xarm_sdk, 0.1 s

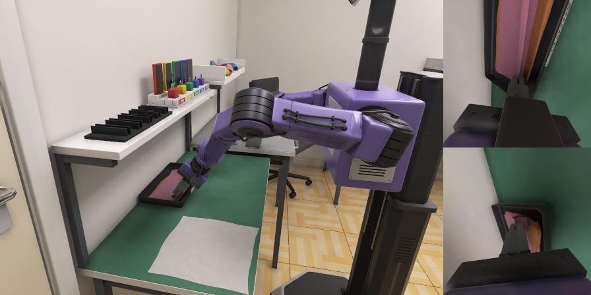R 636 -155 761, 74 -1 -68, -68 1 -74, 2. L 622 57 759, 61 -1 -79, -79 1 -61, 2. Base. Camera 310 873 1254, 18 -92 -35, -98 -19 2
right.set_servo_cartesian([635.6, -155.0, 761.2, -132.5, 0.2, -90.8])
right.set_gripper_position(18)
left.set_servo_cartesian([622.5, 56.8, 759.3, -142.4, -0.1, -91.0])
left.set_gripper_position(18)
base.move(0.0, 0.0, 0.0)

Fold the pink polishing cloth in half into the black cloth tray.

right.set_servo_cartesian([636.0, -155.2, 761.0, -132.0, 0.2, -90.8])
right.set_gripper_position(0)
left.set_servo_cartesian([622.4, 57.2, 759.1, -142.0, -0.2, -91.0])
left.set_gripper_position(0)
